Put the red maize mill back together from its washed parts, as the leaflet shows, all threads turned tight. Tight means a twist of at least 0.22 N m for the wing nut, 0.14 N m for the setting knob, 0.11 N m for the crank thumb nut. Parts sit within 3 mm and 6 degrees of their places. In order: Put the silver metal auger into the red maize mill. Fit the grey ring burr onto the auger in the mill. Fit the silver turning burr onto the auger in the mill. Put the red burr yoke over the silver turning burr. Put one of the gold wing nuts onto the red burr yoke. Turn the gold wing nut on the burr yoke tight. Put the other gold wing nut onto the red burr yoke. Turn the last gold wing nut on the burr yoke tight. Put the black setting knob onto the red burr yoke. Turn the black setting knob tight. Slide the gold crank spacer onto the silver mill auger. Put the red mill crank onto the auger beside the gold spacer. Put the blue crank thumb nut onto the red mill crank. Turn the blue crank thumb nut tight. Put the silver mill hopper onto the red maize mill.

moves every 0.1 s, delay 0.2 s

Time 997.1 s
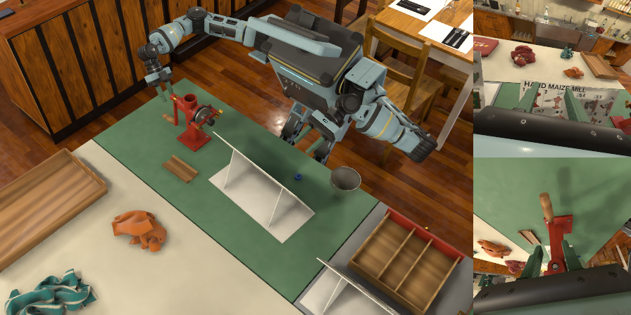C550 R426836617537578450564517575037e455793703 L557787500428541444439500579050e664799515

R533463492500490507500
R539463487500487508514
R542466483499485508500
R544470480498484508500
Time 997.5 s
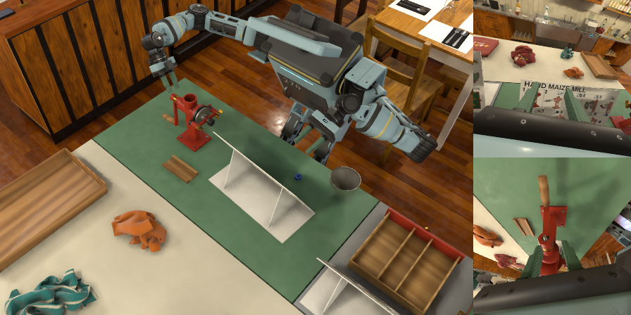C550 R438820614537582455550523584039e456789704 L557787500428541444439500579050e664799515

R546476478498482508500e497484484
R548482476497481508500e497483481
R548489473496481508500
R548495472495480507500
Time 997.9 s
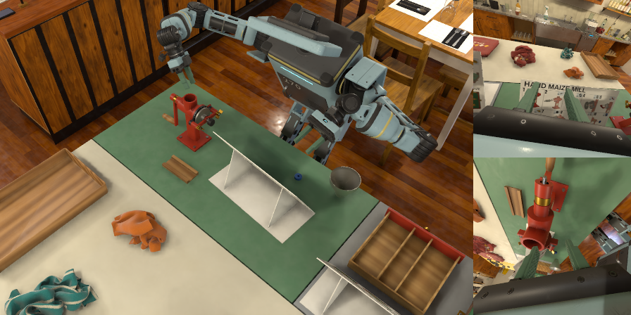C550 R458809604537585462522531592051e455783697 L557787500428541444439500579050e664798515

R548499471494478507500
R547503470493478508500
R546507470492478508500e498492467
R545510470491477508500e500491465
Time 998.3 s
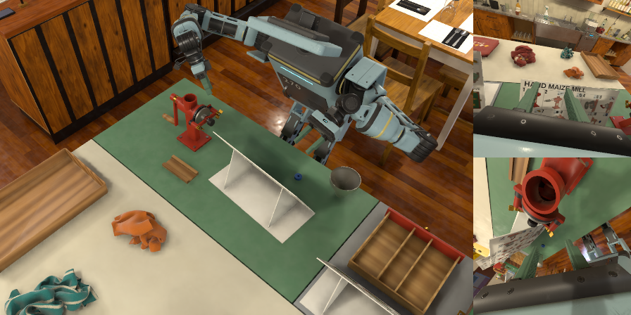C550 R480808591538587467488540591051e453779684 L557787500428541444439500579050e664799515

R544512470490476508500
R543513470489476508500
R542514470488476508500
R542515471488477508500
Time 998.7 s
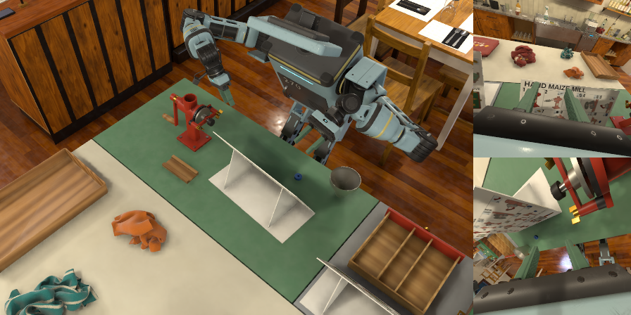C550 R499814578539587468452548573051e453777668 L557787500428541444439500579050e664799515

R542517471487477509500
R541518471486476509500e510503460
R541520472486476509500
R540522473486477509500
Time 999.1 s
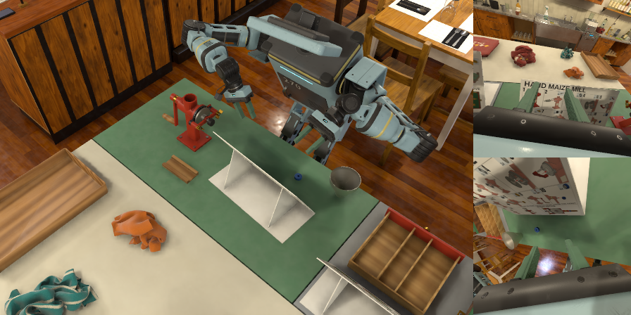C550 R518821565539585466424551540051e457778650 L557787500428541444439500579050e664799515

R539524474485478509500
R539525475484478510500
R539527475484479510500
R538529476484479510500e520510467
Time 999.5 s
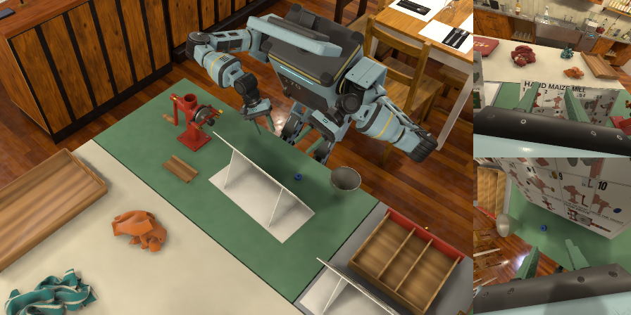C550 R536831554540583461410543499051e463783633 L557787500428541444439500579050e664799515

R537532477484480510500
R536533477485481511500
R536535478485482510500
R535537478485483510500
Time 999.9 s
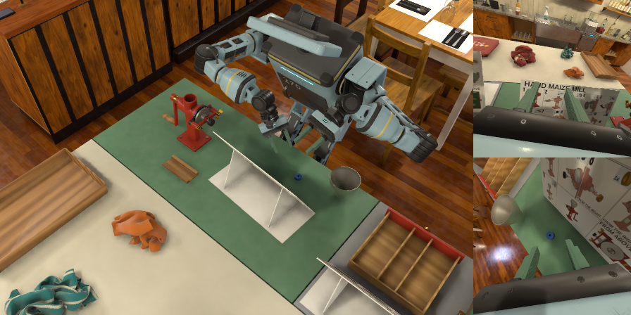C550 R554845544540579455410524463051e473789618 L557787500428541444439500579050e664799515

R530538481486486509500
R525538484488488507500e523523481
R514536490493493505500e516521488
R504531496497498502500e507520496
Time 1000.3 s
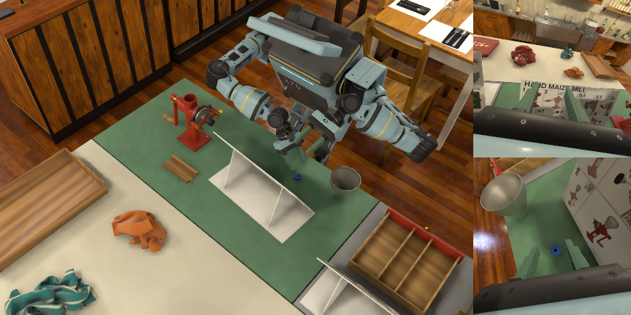C550 R568861536542575448420503440051e484799607 L557787500428541444439500579050e664799515

R498519499e502513500
Re499505501
hold
hold
